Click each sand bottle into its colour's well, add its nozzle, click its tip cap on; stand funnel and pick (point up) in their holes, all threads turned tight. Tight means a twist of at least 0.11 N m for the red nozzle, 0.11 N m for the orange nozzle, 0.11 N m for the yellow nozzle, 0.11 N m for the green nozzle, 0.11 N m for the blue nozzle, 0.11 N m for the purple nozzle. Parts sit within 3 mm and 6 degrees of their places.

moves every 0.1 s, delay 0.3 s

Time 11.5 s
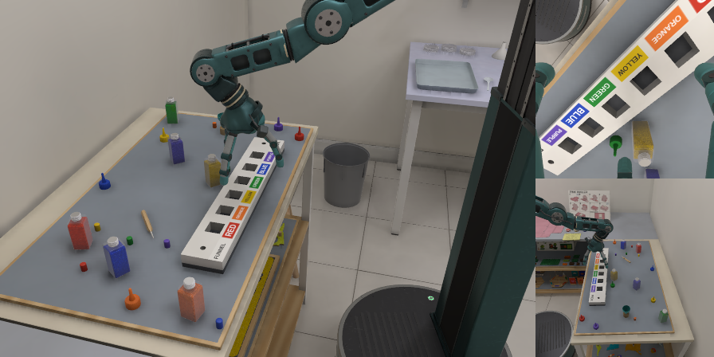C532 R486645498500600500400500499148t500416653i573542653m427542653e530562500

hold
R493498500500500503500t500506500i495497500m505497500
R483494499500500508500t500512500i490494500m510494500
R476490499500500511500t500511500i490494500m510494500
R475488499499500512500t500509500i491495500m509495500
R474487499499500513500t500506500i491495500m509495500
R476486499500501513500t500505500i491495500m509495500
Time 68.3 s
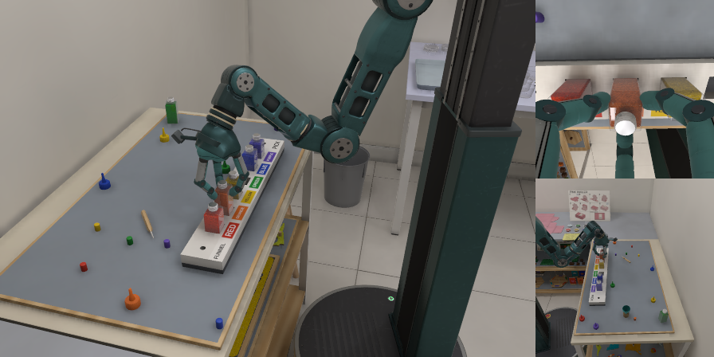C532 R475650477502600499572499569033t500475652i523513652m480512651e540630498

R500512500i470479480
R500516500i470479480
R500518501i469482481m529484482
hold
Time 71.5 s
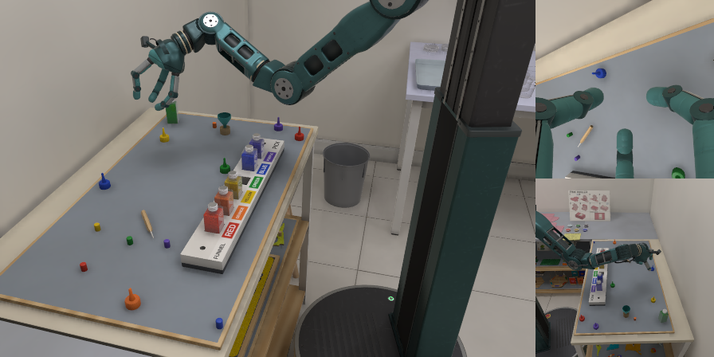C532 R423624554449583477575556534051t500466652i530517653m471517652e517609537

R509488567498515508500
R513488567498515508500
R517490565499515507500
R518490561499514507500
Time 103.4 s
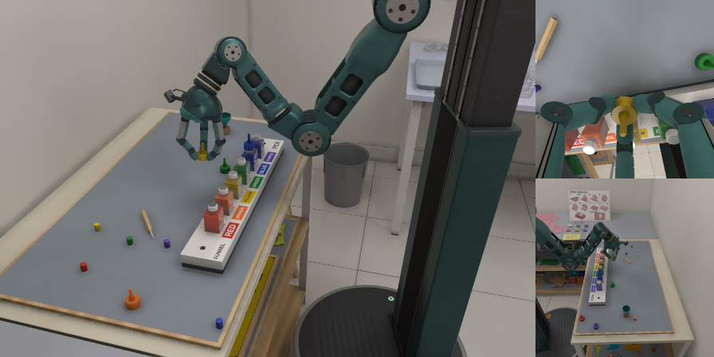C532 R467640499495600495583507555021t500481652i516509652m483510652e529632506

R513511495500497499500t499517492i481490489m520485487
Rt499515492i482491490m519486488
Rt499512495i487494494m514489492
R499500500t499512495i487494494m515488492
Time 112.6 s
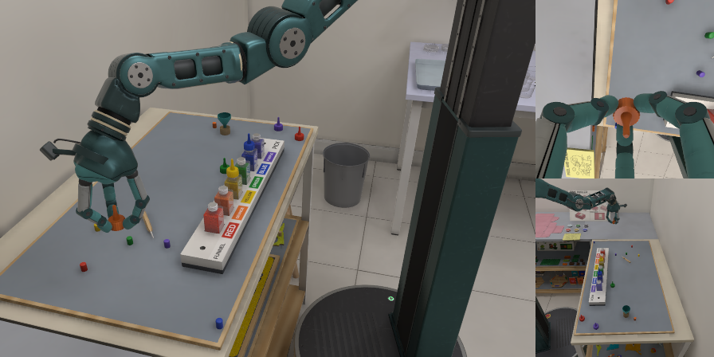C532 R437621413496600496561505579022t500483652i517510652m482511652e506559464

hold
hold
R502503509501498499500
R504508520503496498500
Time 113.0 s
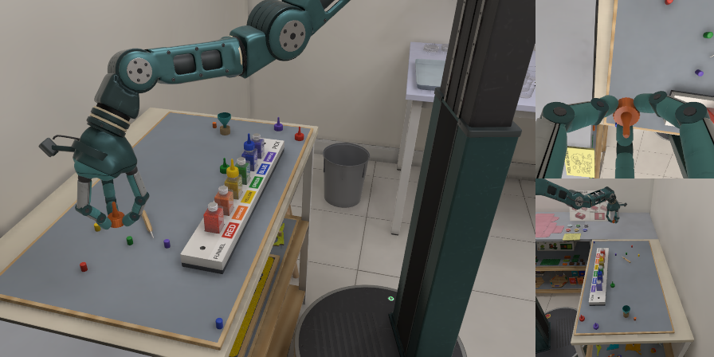C532 R437621413496600496561505579022t500483652i517510652m482511652e506559464

R507514535505492497500
R510518545506488496500
R514520552506485495500
R518519553505483495500
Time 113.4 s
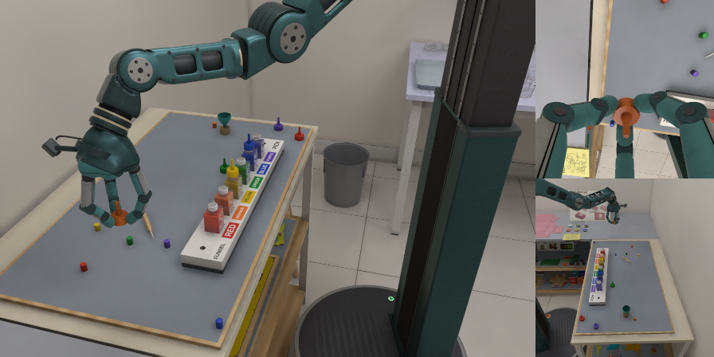C532 R438623419498600499557502582022t500483652i517510652m482511652e507562468

R522518553503481496500i485490492m515492492
R525518552502480496500t500513494i483489491m517491491
R528516551500478497500t500514493i481488489m519490489
R531514549499477497500t500515493i480488488m520489489
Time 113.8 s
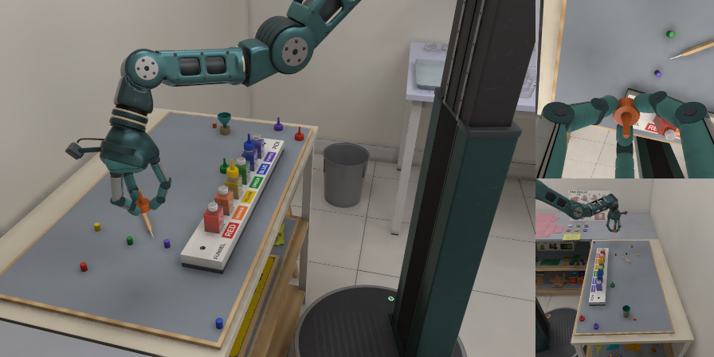C532 R446632443504600507534492594022t500483652i517510652m482511652e511573480

R535512547497475498500i480488488m520489489
R539509544495473499500
R542507539492472501500
R543506533491473502500
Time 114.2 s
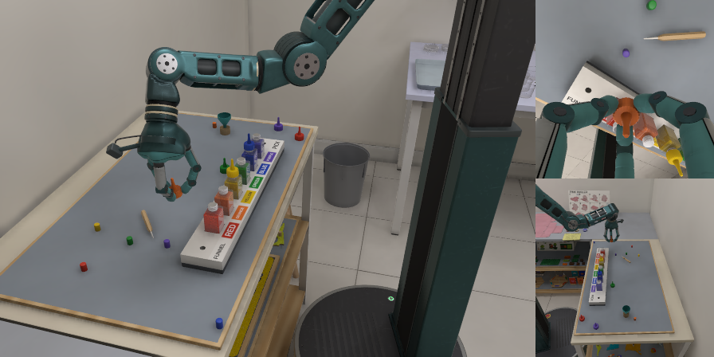C532 R457637461505600507507493600021t500483652i517510652m482510652e521583492

R531509522493481501500
R516512511497490500500
R504510503t500513494i483489490m517491491
R500505500t500510496i486491493m514493494
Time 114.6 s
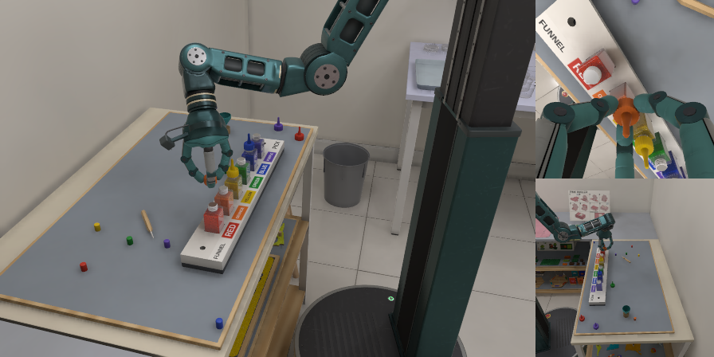C532 R473640476501600497469504595021t500484652i517510652m482510652e534590500

Ri486491493
Rm514493493
Rt500511495i486491493m514493493
R501501499501500501500
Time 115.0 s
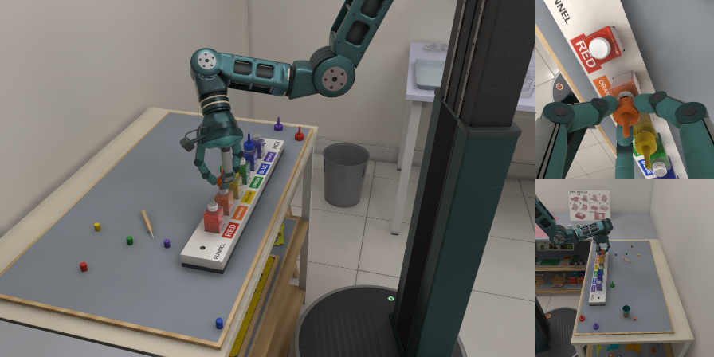C532 R476644477502600495464505593022t500483652i517510652m482511652e534590500

R500502498502500502500
R500503498
R500503499
R500506500
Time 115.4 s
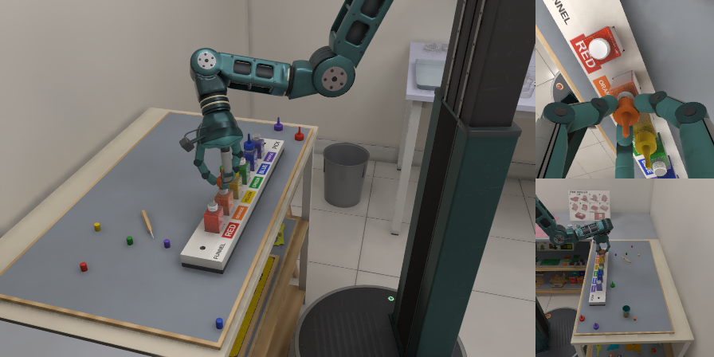C532 R476644477501600496464504593022t500483652i517510652m482511652e535591500

R500509500500502500500
R500507500500511500500i486490492m514493493
R500503500500522500500i486491492m514493493
R500501501500532501500i485490492m515492493
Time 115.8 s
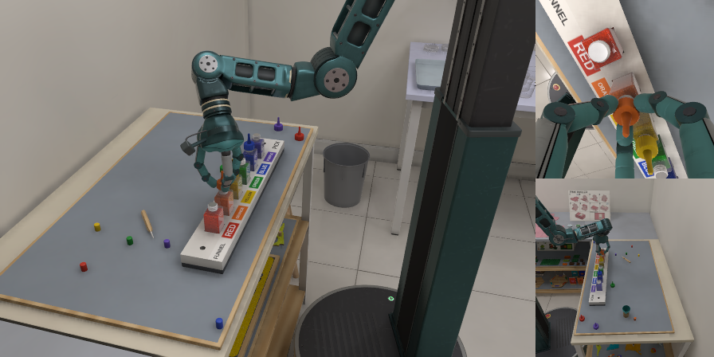C532 R476646477500600497464503593022t500483652i517510652m482511652e535591500

R500501501500538501500t500513493i483489490m517491491
R500501501500540500500t500515493i481488489m519490490
R500501501500541500500t500516492i481487488m520490489
R500501501500541500500i481487488m519490489
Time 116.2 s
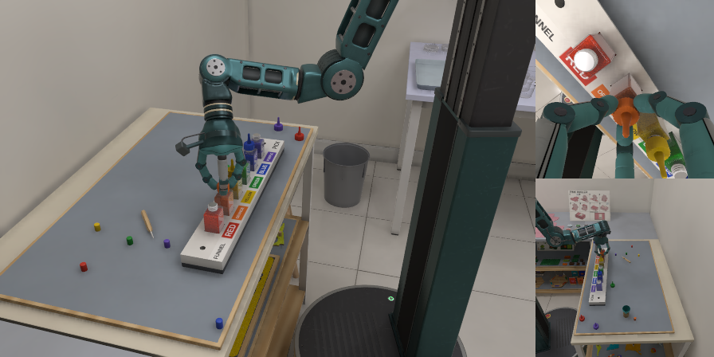C532 R475647477498600498504502600021t500483652i517510652m482510652e543593500

R500501501500541500500i481487488m519490489
R500501501500541501500i481487488m519490489
R500501501500540501500i481487489m519490490
R500500501500535501500i481487489m519490490
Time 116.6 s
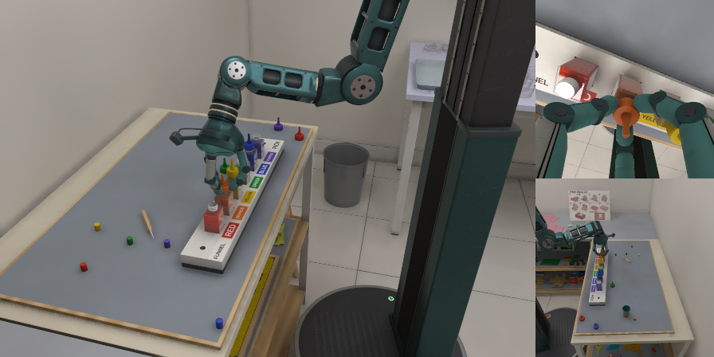C532 R475647477498600499552502585021t500483652i517510652m482510652e552596500

R500500500500529500500i481487489m519490490
R500500500500518500500t500513494i484489491m516491492
Rt500511495i486490492m514492493
Ri487490493m513493494
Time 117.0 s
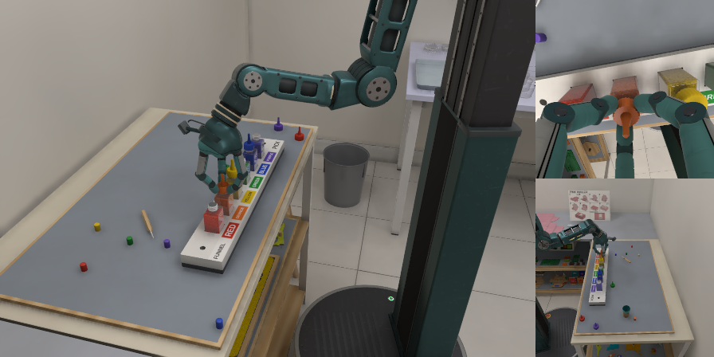C532 R475647477497600500588503547021t500483652i517510652m482510652e557596500

Ri487490493m514493494
Rt500508497i490493495m510495496
Rt500503499i496497499m504498499
Rt500499500i501500500m500500499
R500500500t500499500m499501500
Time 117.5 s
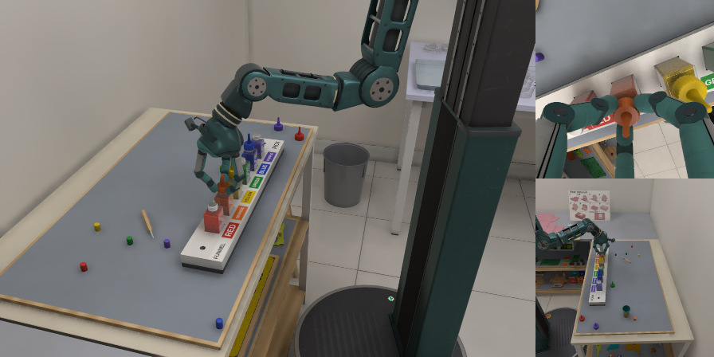C532 R475647477497600500593503537024t500482653i518510653m481511652e557596500

R500498500t500498499i501501499m499501499
R500489501501499500500t500498500i502501500m498501500
R499478504t500493500i505503500m495503500
R500466516501502500500t500489500i507504500m492504500
R503462531501506500500t500491500m494503500
R509469548501512500500m498501500
R516481559501516499500
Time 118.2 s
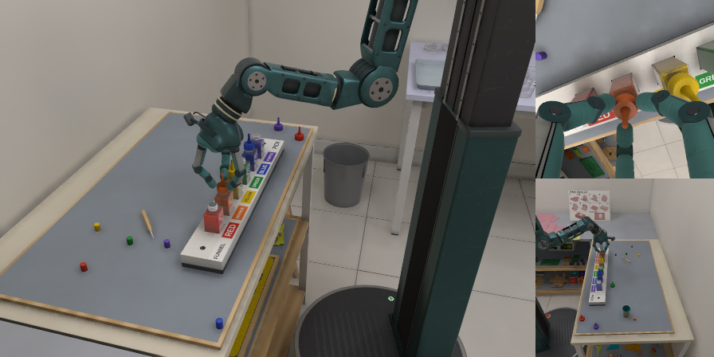C532 R475641478497600501592503538033t500477653i521512652m477513652e556596500

R521489564501518499500
R524493565500519499500
R525498565500520499500
R524503564500520499500
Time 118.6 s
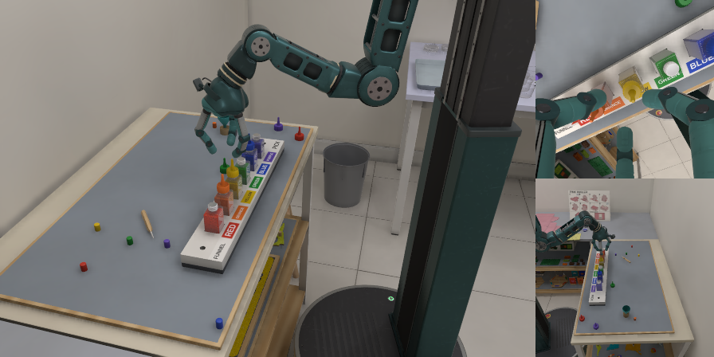C532 R479630499497600502598502521044t500470652i526515652m474515652e561597502

R524509564501520498500
R523513564501521498500
R524516564500521499500
R526519563500520500500
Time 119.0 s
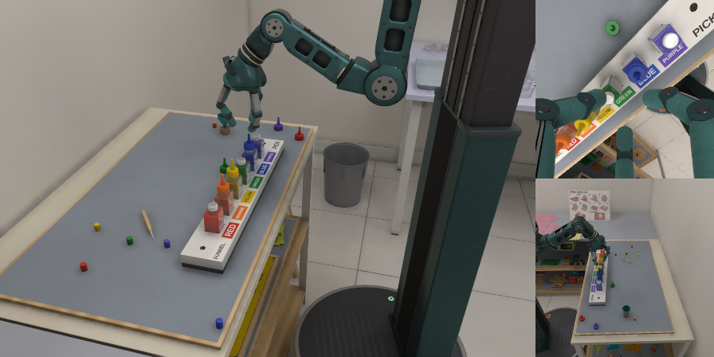C532 R489629525498600501600502493044t500470652i526515652m474515652e565597502

R529521560500520500500
R532522558501520499500
R536523555501520499500
R540525551501519500500
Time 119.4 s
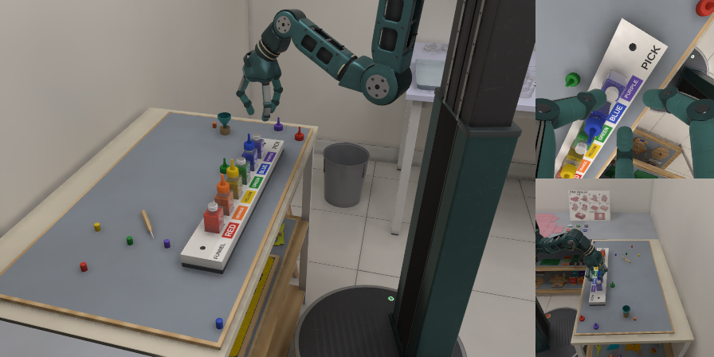C532 R500636551500600501594500465044t500470652i526515652m474515652e565597504

R542529545500518500500
R540531537500516500500
R526531522501510500500
R510528508
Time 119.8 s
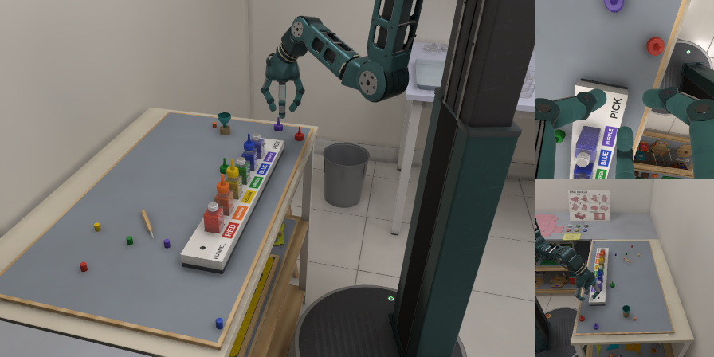C532 R515645573500600500580500441044t500470652i526515652m474515652e564597507

R501518501
hold
hold
hold
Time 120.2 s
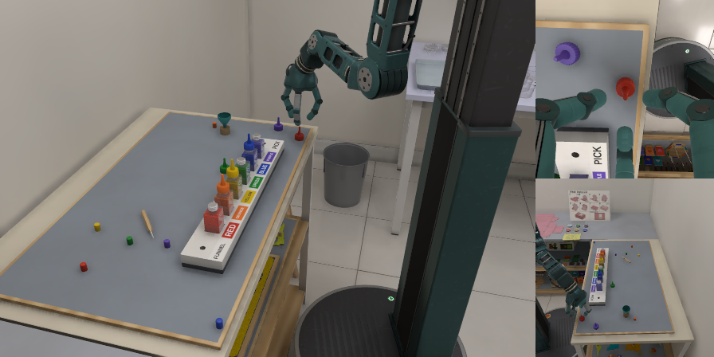C532 R524657580500600500573500431044t500470652i526515652m474515652e564596508

R500511499t500503500i498499500m501499500
R500521499t500503499i497498499m502499499
R500525499t500508497i490494496m509495497
R500521500t500501500i500500501m499500500
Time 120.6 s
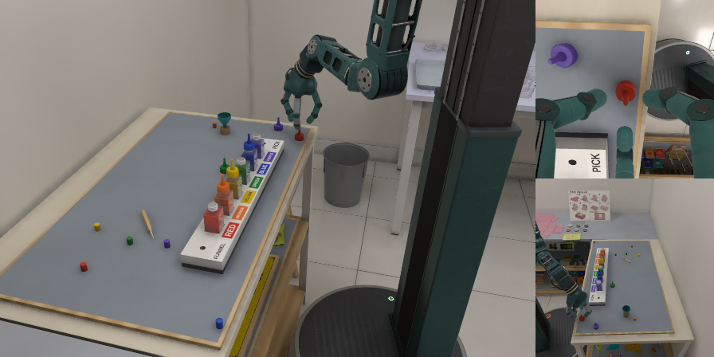C532 R524659580500600501573500432043t500470652i526515652m474515652e564596508

R500516500t500505499i495497499m505497499
R500511500t500497502i504502502m497501502
R500506500
hold
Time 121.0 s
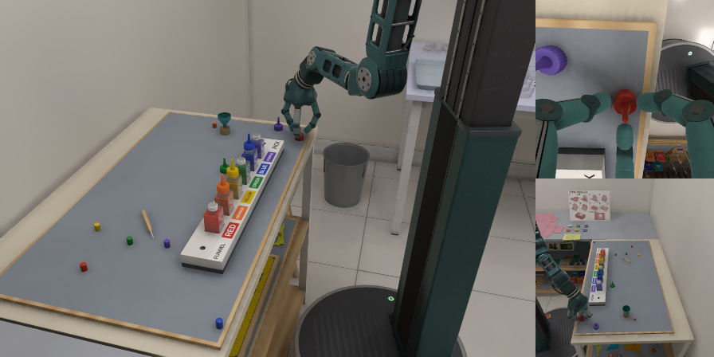C532 R524667580500600500573500432033t500475651i521512651m478513651e563596509

hold
Rt500503500i498499500m502499500
R500501500t500505500i496498500m504498500
Rt500505500
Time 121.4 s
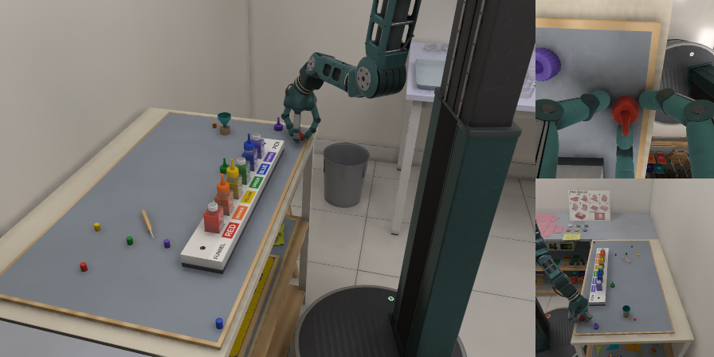C532 R524669580500600501573500432037t500473653i523513652m477513652e563596509

Rt500505500i496498500m504498500
Rt500506499i496498500m504498500
R501500499t500506499i496498500m504498500
R501492499t500506500i498499500m504498500
R500481500t500503499i496497498m504498498
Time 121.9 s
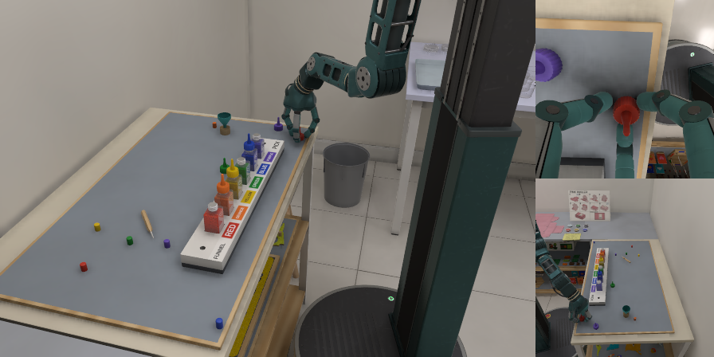C532 R524669580500600501573501432028t500478653i519511652m481511652e563596509

R497465503t500509495i487493493m512493493
R495453505500499500500t500514492i480489489m519489489
R493447503499497500500t500515492i480489488m520489488
R491448498499494499500m519489489
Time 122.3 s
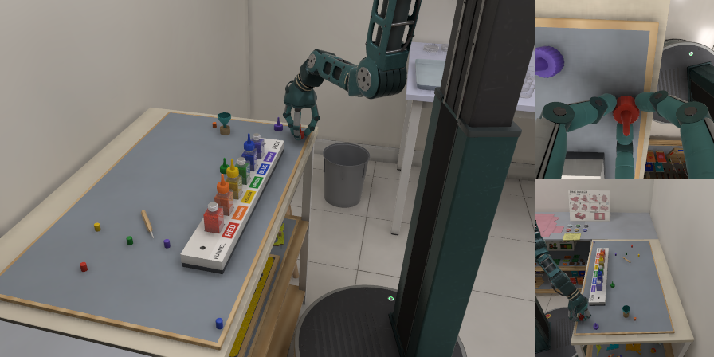C532 R524664580500600501573500432024t500481653i518510653m482510653e563596508

R480457489499486497500
R469470480498478496500i481489489
R463481474498473495500
R463489472498471495500
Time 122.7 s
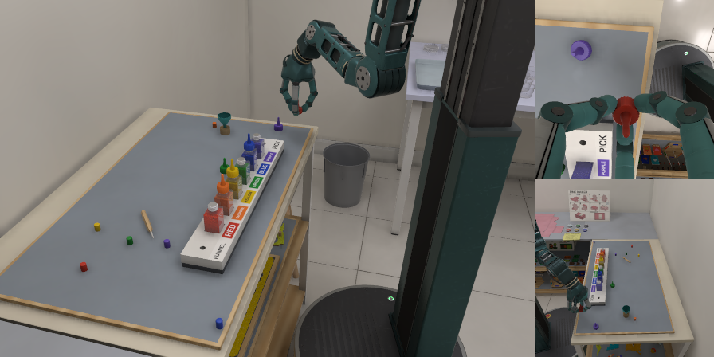C532 R521643580501600500577500436021t500482652i517510652m483510652e562596511

R464493471499471496500
R465495470499471497500
R466497469499471497500
R467498467499471497500
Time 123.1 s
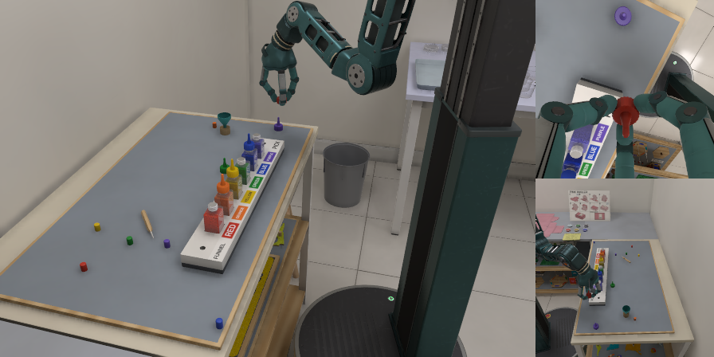C532 R506636570508600500595492470021t500482652i517510652m483510652e556595514

R468499466499471498500
R469499464499471498500
R471499462499471498500
R473499460499471499500
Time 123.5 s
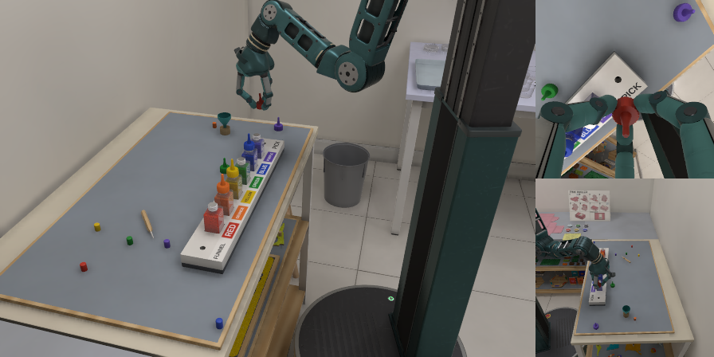C532 R492635557512599504599488511021t500482652i517510652m483510652e550594515

R474499459498471500500
R476500458498471500500
R478500456499471500500
R480500454499471500500
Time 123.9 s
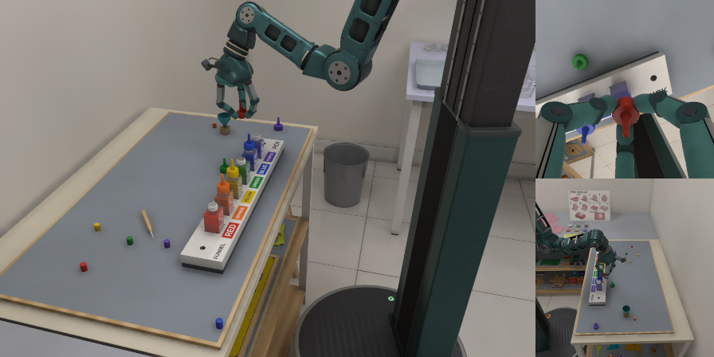C532 R480634541512599509585485551021t500482652i517510652m483510652e543593514

R482499452498471500500
R484499451497471500500
R487499450497471501500
R490499448497471501500
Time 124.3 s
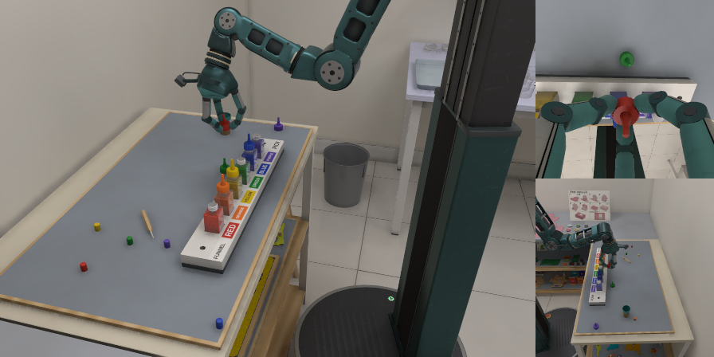C532 R471634522508599512556486581021t500482652i517510652m483510652e537591510

R493499447497471501500
R495498446496471501500
R499499445496471501500
R502499445495472501500
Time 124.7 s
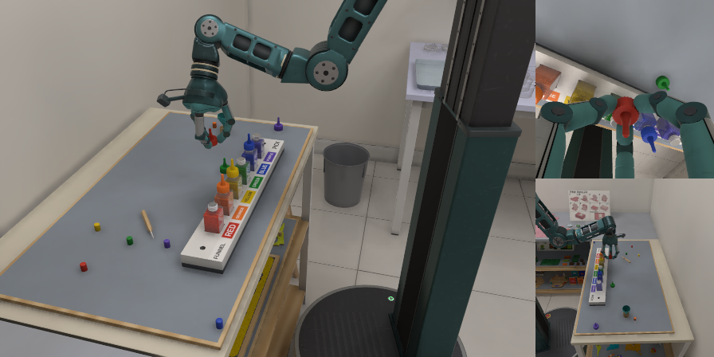C532 R466634501503599511518489598021t500482652i517510652m483510652e531589505

R506500445495472500500
R508502447495472500500
R512511456496475499500
R514520468497480498500
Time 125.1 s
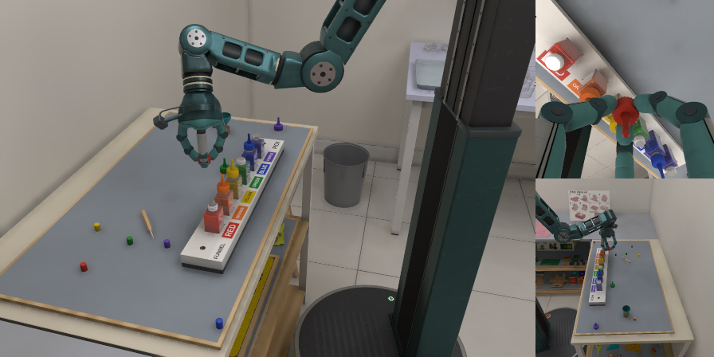C532 R466633478498600505478494597021t500482652i517510652m483510652e527587497

R511524483498488498500
R505522495
R501513501
hold
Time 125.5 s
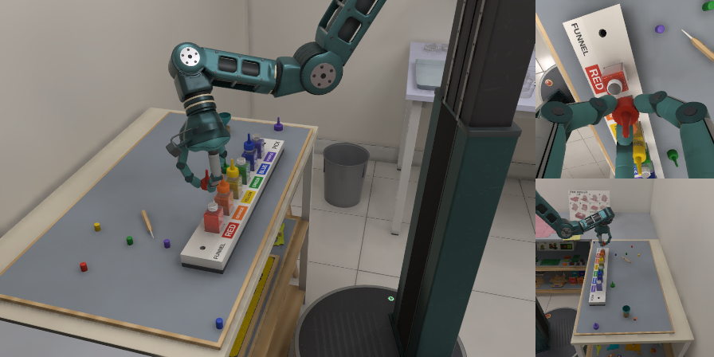C532 R471639461499600500447499585021t500482652i517510652m483510652e526586492

R500500500500500500500
R500500500
hold
hold
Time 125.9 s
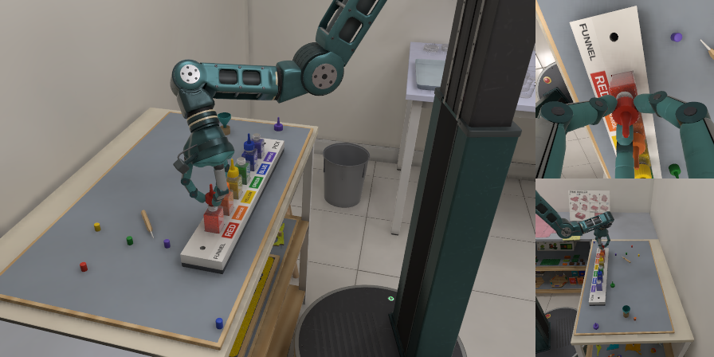C532 R471644461499600500446500584021t500482652i517510652m483510652e526586492

R500503500499500500500
R500506501498500500500
R501509501i481490489m520490489
R501510500500502500500i481490489m520490489
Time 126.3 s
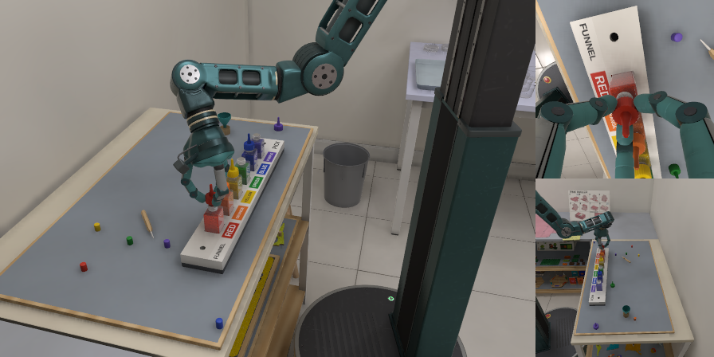C532 R471644461499600500445500584021t500482652i517510652m483510652e526586492

R500507499500512500500i480490489m520490489
R500503500500523500500i480490489m519490489
R500501501500533501500i481490489m519490489
R500502500500539500500i481490489m519490489
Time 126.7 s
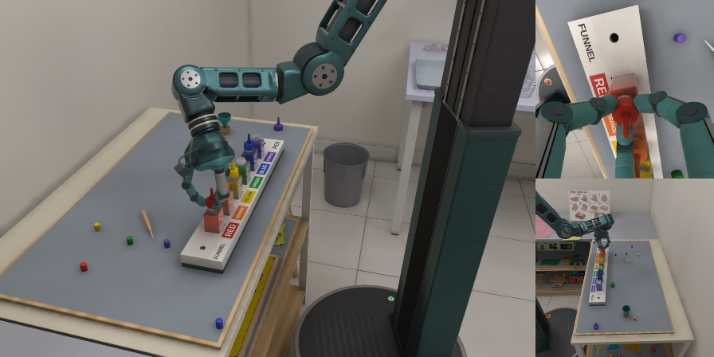C532 R471647461499600498448501585021t500482652i517510651m483510651e527587493

R500502500500542500500i481490490m519491490
R500501500500542500500i481490490m519491490
R500502500500542501500i481490490m519491490
R500502500500543500500i481490489m519491489
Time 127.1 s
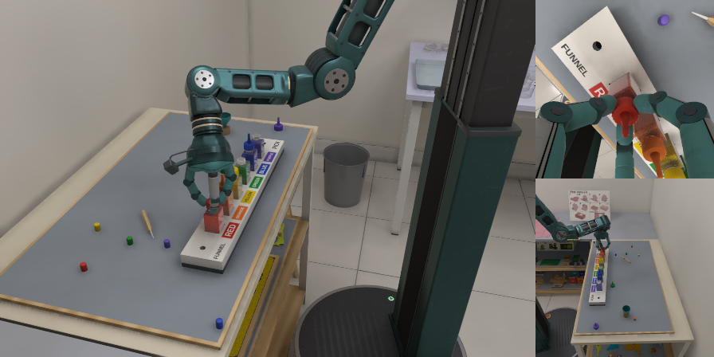C532 R471647461499600499492501600021t500482652i517510651m483510651e536591495

R500501500500543500500i481490489m519491489
R499502500500541500500i481490489m519491489
R499501500500537501500i481490490m519491490
R499501500500531501500i481490489m519490489
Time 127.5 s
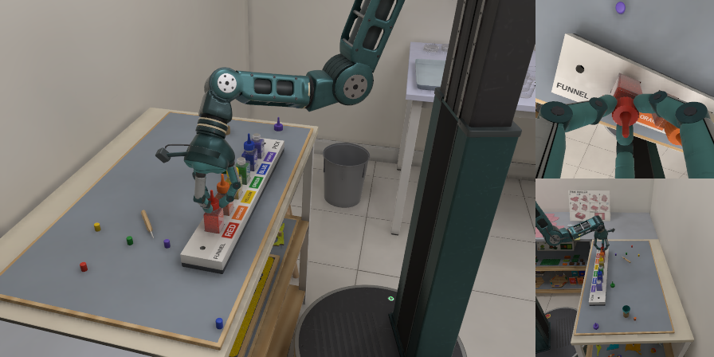C532 R471647461499600500550501587021t500482652i517510651m483510651e545594495

R499501500500519501500i481490489m519491489
Ri481490489m519491489
Ri481491489m520491489
Ri481491490m520491490
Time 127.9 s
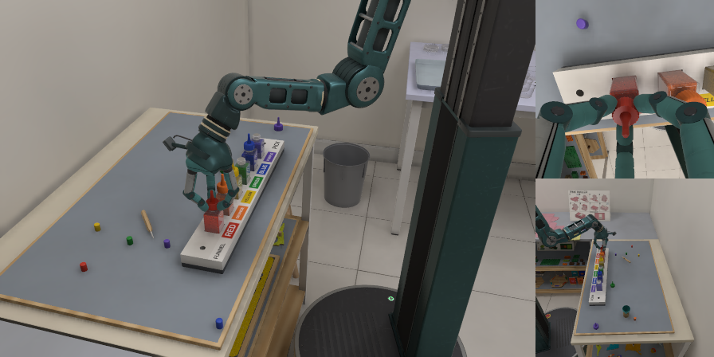C532 R471647461498600501585501553021t500482652i517510651m483510651e548594495

Rt500511495i485493493m515493493
Rt500504499i495497498m505497498
R500500500t500499500i501500500m499500500
Rt500499500
R500499500t500498500i501501500m499501500
R499489500t500498500i502501500m498501500
R498477502501501500500t500493500i505503500m495503500
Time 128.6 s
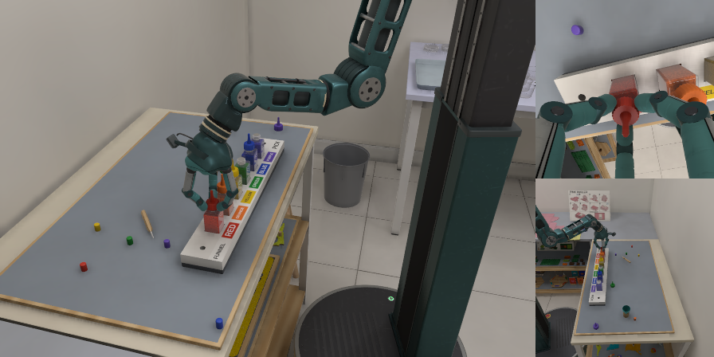C532 R471647461498600501586502552025t500480652i518511652m481511652e548595495

R493466512501503500500t500491500i507504500m492505500
R488464526501505500500m494503500
R482476545500510500500
R479493560500514499500
